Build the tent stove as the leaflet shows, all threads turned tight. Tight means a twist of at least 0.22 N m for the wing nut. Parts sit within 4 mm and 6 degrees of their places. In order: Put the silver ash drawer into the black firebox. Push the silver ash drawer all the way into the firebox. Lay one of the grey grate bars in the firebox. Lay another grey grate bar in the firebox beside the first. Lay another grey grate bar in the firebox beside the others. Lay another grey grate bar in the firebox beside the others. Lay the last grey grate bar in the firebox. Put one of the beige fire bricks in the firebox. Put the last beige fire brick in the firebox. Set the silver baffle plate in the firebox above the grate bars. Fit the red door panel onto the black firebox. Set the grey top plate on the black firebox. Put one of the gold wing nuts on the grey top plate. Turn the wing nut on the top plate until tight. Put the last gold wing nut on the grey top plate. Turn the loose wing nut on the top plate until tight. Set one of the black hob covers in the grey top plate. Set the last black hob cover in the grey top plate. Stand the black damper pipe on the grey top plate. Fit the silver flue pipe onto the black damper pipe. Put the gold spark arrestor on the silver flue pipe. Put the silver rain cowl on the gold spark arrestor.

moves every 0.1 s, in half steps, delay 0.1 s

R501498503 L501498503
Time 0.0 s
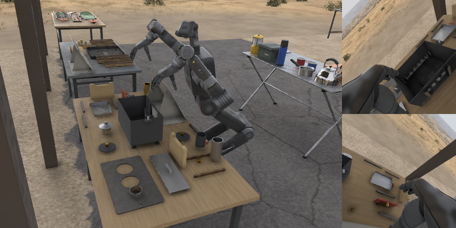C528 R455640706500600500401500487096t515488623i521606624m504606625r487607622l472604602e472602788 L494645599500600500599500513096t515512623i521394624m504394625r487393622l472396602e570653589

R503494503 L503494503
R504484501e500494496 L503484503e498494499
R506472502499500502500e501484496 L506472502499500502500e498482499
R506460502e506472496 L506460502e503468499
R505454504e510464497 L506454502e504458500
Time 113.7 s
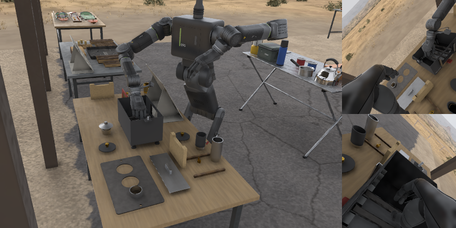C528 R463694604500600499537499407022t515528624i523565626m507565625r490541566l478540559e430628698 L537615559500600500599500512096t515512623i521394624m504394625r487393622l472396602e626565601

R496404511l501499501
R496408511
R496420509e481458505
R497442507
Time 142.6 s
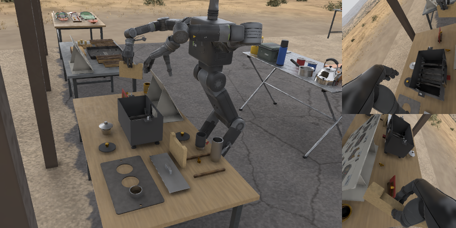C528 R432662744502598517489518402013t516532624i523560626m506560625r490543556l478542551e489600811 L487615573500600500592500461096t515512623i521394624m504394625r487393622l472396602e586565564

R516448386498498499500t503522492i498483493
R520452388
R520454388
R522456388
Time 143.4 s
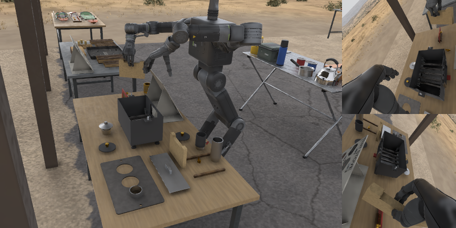C528 R440646700502599517489517402013t515532624i523559626m506560625r490543556l478542551e469604789 L487615573500600500592500461096t515512623i521394624m504394625r487393622l472396602e586565564

R530476385
R530482385
R528490384497500501500
R526496383
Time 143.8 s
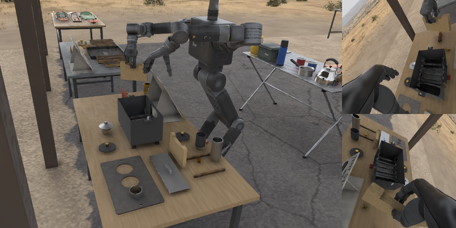C528 R446642677502599516490517402013t515532624i523559626m506560625r490543556l478542551e460603771 L487615572500600500592500461096t515512623i521394624m504394625r487393622l472396602e586565564

R523506385497498501500
R521514386
R516524388497498501500
R510530392e502508396
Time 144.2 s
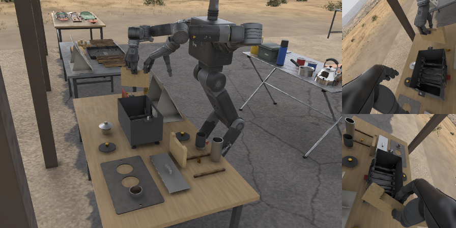C528 R450644654502599516491516402013t515532624i523559626m506560625r490543556l478542551e456605750 L487615572500600500592500461096t515512623i521394624m504394625r487393622l472396602e586565564

R503536403497498501500e508510407
R500534418e512510419
R498524450
R498508482
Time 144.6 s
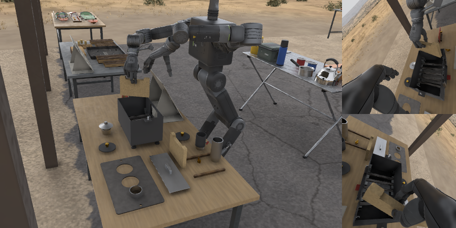C528 R451652635502599515492515401013t515532624i523559626m506560625r490543556l478542551e457607731 L487615572500600500592500461096t515512623i521394624m504394625r487393622l472396602e586565564

hold
hold
hold
hold
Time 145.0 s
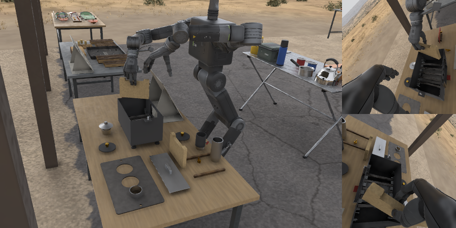C528 R451652634502599515492515401013t515532624i523559626m506560625r490543556l478542551e458608729 L487615573500600500592500461096t515512623i521394624m504394625r487393622l472396602e586565564

hold
R502496505
Rt502522493m499492497
hold
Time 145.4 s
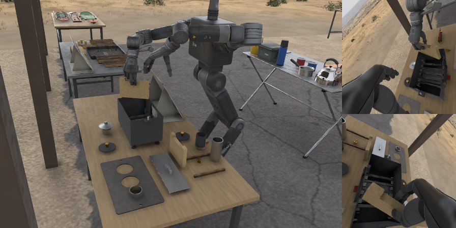C528 R451652634502599515492515401013t515532624i523559626m506560625r490543556l478542551e458608729 L487615572500600500592500461096t515512623i521394624m504394625r487393622l472396602e586565564

hold
hold
R500506504497502503500
R500518506494502504500
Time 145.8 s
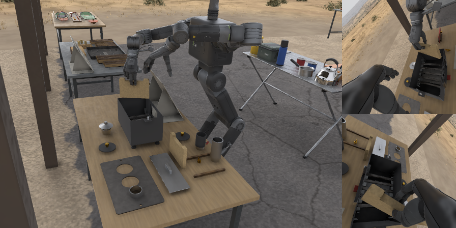C528 R451652634501599514492515401013t514532624i523559626m506560625r490543556l478542551e458608729 L487615572500600500592500461096t515512623i521394624m504394625r487393622l472396602e586565564

R501532509
R500538506497496501500
R499536508500486500500t504522492i497483493m500491496
R498530512500476500500
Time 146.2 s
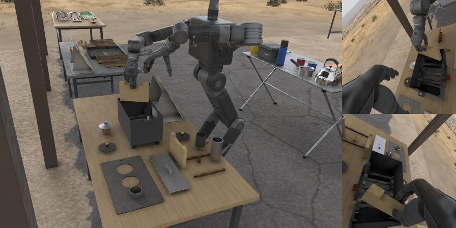C528 R451659635499599512493512401013t514532624i523559626m506560625r490543556l478542551e458611731 L487615572500600500592500461096t515512623i521394624m504394625r487393622l472396602e586565564

R498524516500468500500
R497520518497464501500
R497520518498462499500
R497522518500464500500
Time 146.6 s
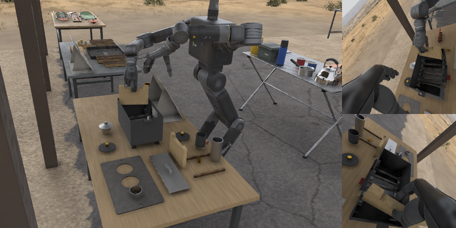C528 R450665638497599511514512402013t514532624i522559626m506560625r490543556l478542551e459615732 L487615572500600500592500461096t515512623i521394624m504394625r487393622l472396602e586565564

R496528516500470500500
R498536512500478500500
R500542506500488500500
R502540505
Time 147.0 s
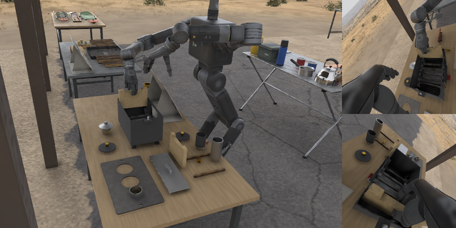C528 R449671640495599511532512406013t514532624i522559626m506560625r490543556l478542551e460618732 L487615572500600500592500461096t515512623i521394624m504394625r487393622l472396602e586565564

R503526503
R501508503
hold
hold
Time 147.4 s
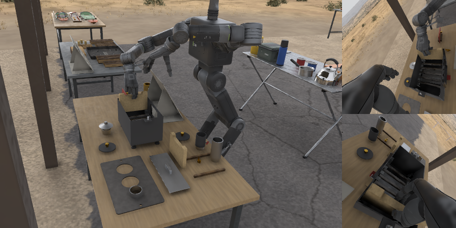C528 R449676640495599511533512406013t514532624i522559626m506560625r490543556l478542551e461621731 L487615572500600500592500461096t515512623i521394624m504394625r487393622l472396602e586565564

R501500503e497494497
R501506503502500501500
R499510502
R502512501
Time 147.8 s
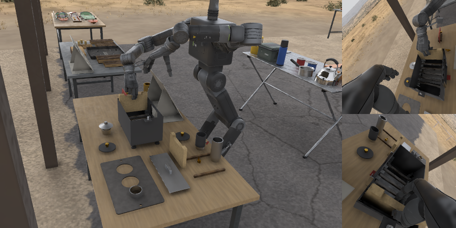C528 R449678640495599512533513406013t514532624i522559626m506560625r490543556l478542551e461620731 L487615572500600500592500461096t515512623i521394624m504394625r487393622l472396602e586565564

R502512501t505521492
R503512503
R501506503
hold
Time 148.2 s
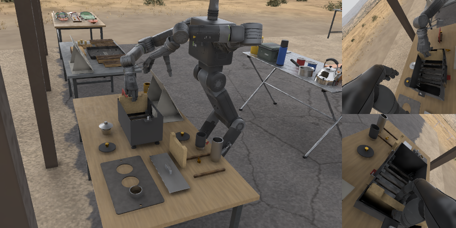C528 R449680640495599512533513406013t515532624i522559626m506560625r490543556l478542551e462622730 L487615572500600500592500461096t515512623i521394624m504394625r487393622l472396602e586565564

hold
R501496503
hold
R501502503501498503500
R502514501504498501500
R503526499509498504500
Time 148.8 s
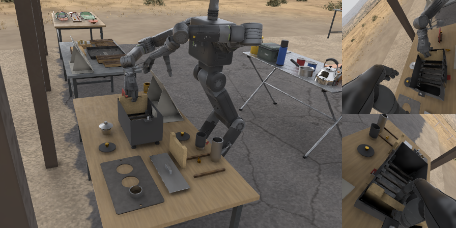C528 R449681640494599512533514407013t515532624i522559626m506560625r490543556l478542551e462622730 L487615572500600500592500461096t515512623i521394624m504394625r487393622l472396602e586565564

R503532497519498507500
R504532495525498512500
R504530495525500512500
R503528497522500509500
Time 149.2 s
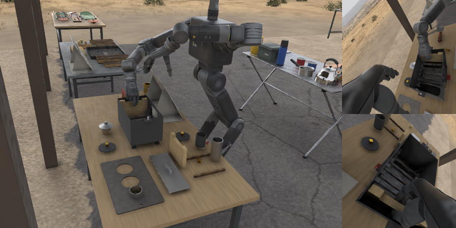C528 R449688639489596524534527410013t515531624i522559626m506560625r490543556l478542551e464622723 L487615572500600500592500461096t515512623i521394624m504394625r487393622l472396602e586565564

R500526500519500507500
R499518502513500505500
Rm500494498
hold
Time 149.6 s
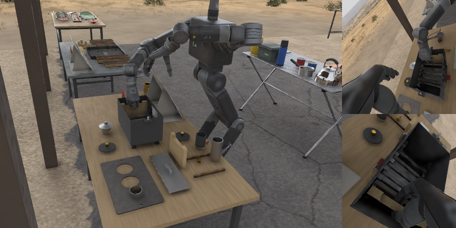C528 R449692639485593534532537413014t515529625i522558625m506559624r490543556l478542551e466622715 L487615572500600500592500461096t515512623i521394624m504394625r487393622l472396602e586565564

hold
hold
R501498503t502518494i499488495m499496498
Rt501506499i500496499m500498500
Rt500499500i500501500m500501500
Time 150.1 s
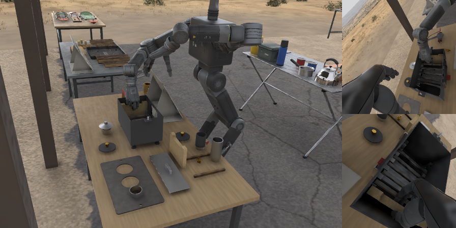C528 R449693639485593534532537413014t515529625i522558625m506559624r490543556l478542551e467622715 L487615572500600500592500461096t515512623i521394624m504394625r487393622l472396602e586565564

Rt500499500i499502500m500502500
Rt500499500i499502500m500502500
Rt500499500i499502500m500502500
Rt500498499i500502500m500502500
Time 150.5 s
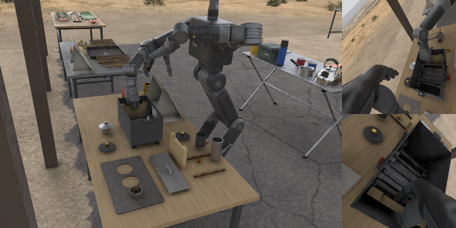C528 R449693639485593535532538413020t515526625i522561625m506561625r490543556l478542551e467622715 L487615572500600500592500461096t515512623i521394624m504394625r487393622l472396602e586565564

hold
R501496503
R501488503
R501476503
R503462499
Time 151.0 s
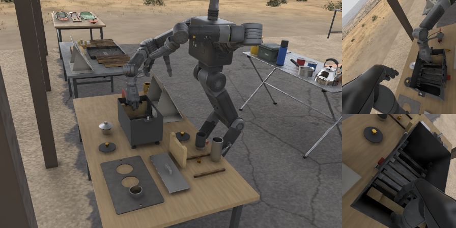C528 R449692639485592535532538413023t515524624i522562625m506563624r490543556l478542551e467622715 L487615572500600500592500461096t515512623i521394624m504394625r487393622l472396602e586565564

R503450497
R505434491t500503500i501502500m500501500r500498504l500498503e489464496
R506420490r500499503l500499503
R507418488t500503500i501502500m500502500r500498506l501498505
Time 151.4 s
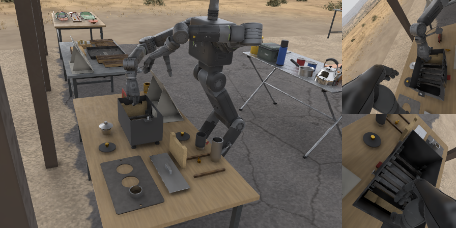C528 R450682637485593535532538413022t515526624i523563625m506563624r490542558l478541552e465618715 L487615572500600500592500461096t515512623i521394624m504394625r487393622l472396602e586565564

R506430490m500501501r500499504l501499503
R504458495
R502480501r500500502l500500502
Rr500500502
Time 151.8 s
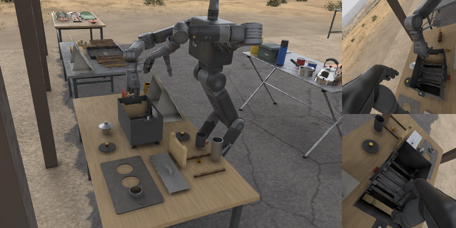C528 R451670635485593535532538413022t515528624i523565625m506565625r490540562l478540556e463611714 L487615572500600500592500461096t515512623i521394624m504394625r487393622l472396602e586565564

R501498503t500501500r500500502l500500502
Rr500500502
Rr500500502l501500501
hold
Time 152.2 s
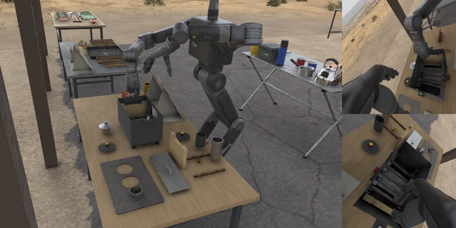C528 R451670635485593535532538413021t515529624i523565625m506565625r490540565l478540558e463611714 L487615572500600500592500461096t515512623i521394624m504394625r487393622l472396602e586565564

Rl500500501
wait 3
Li501500500r500508501l500501501
Li502500500m501500500r500538496l502520507
Lm502500500r502562471l505552498
Li502500500r502551451l507561471
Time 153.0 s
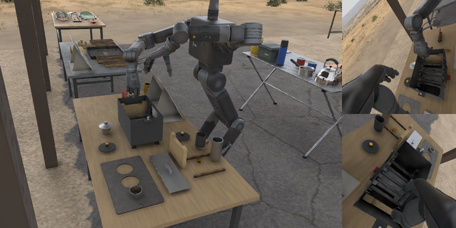C528 R451670635485592535532538413021t515529624i523565625m506565625r490540566l478540559e463611714 L487615572500600500592500461096t515512623i522395624m504394625r487409622l472402605e586565564

Lr503523453l505538452
Ll502511465
Ll500499484
Lr500500498
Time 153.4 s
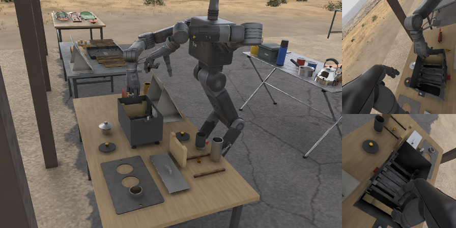C528 R451670635485593535532538413021t515529624i523565625m506565625r490540566l478540559e463611714 L487615572500600500592500461096t515512623i524395624m506394625r490459569l479462565e586565564

Lr500500499e499510497
Ll500500499e498524493
Le502534490
Le500538489
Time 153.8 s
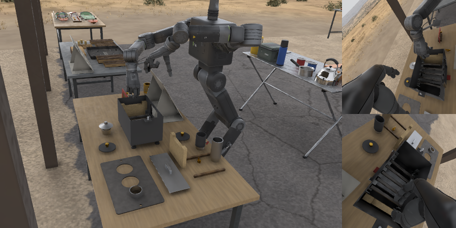C528 R451671635485593535532538413021t515529624i523565625m506565625r490540566l478540559e463611714 L487615573500600500592500461096t515512623i524395624m506394625r490460567l479461560e586566563

Le499534491
Le497534492
Le494530493
Le496530494
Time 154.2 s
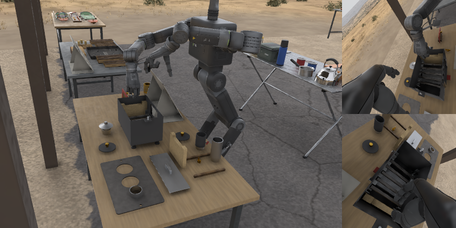C528 R451670635485592535532538413021t515529624i523565625m506565625r490540566l478540559e463611714 L487615572500600500592500461096t515512623i524395624m506394625r490460567l478461560e585573562

Le498528495
Le493528495
hold
hold
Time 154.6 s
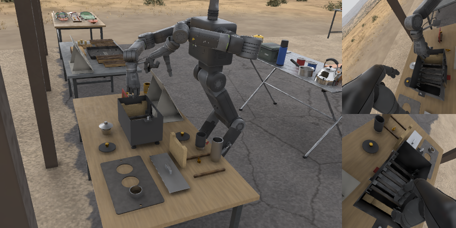C528 R451670635485593535532538413021t515529624i523565625m506565625r490540566l478540559e463611714 L487615572500600500592500461096t515512623i524395624m506394625r490460567l478461560e585579561

hold
R503478503
R503460503
R501446503
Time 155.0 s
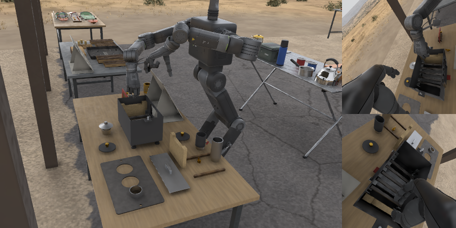C528 R451670635485592535532538413021t515529624i523565625m506565625r490540566l478540559e463611714 L487615572500600500592500461096t515512623i524395624m506394625r490460567l478461560e584579560

R501450503
R501464503
R501484503
hold
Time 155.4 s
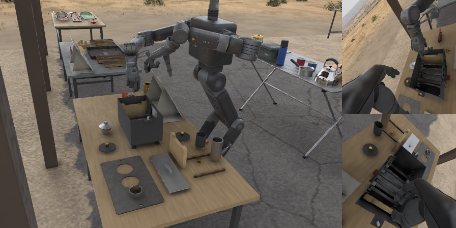C528 R451661635485593535532538413021t515529624i523565625m506565625r490540566l478540559e462607715 L487615572500600500592500461096t515512623i524395624m506394625r490460567l478461560e584579560

hold
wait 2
B500503501
B499507502
B498513503
